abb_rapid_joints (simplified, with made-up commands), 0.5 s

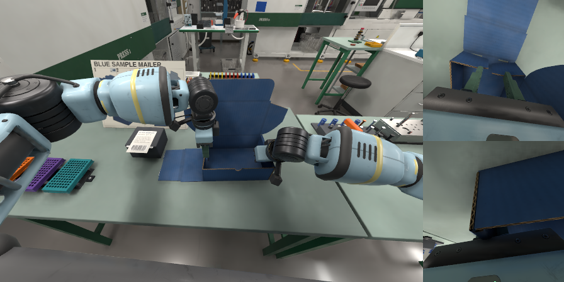R joints 103 42 -88 114 51 -79 69, 538 -164 24, 47 1 -88, -12 99 -5, 12. L joints 123 20 -98 92 93 -83 -11, 519 55 84, 6 -1 -100, 99 12 5, 46. Torso joints 405. Base. Head 5 46. Camera 189 7 462, 69 6 -72, 9 -100 0
T_ROB_R: MoveAbsJ [103.3,41.6,-88.4,114.3,50.9,-79.1,68.7], v10, fine, tool0;
T_ROB_R: g_MoveTo 11.6;
T_ROB_L: MoveAbsJ [122.8,20.2,-97.6,92.2,92.8,-82.5,-11.3], v10, fine, tool0;
T_ROB_L: g_MoveTo 46.4;
Set_torso [405.3];
Set_base [0.0,0.0,0.0];
Set_head [4.9,46.0];

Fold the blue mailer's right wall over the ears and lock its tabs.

T_ROB_R: MoveAbsJ [102.5,42.8,-87.4,115.1,51.3,-77.5,69.4], v10, fine, tool0;
T_ROB_R: g_MoveTo 4.4;
T_ROB_L: MoveAbsJ [124.5,19.2,-94.8,90.1,97.8,-87.0,-12.2], v60, fine, tool0;
T_ROB_L: g_MoveTo 47.9;
Set_torso [404.5];
Set_base [0.0,0.1,0.0];
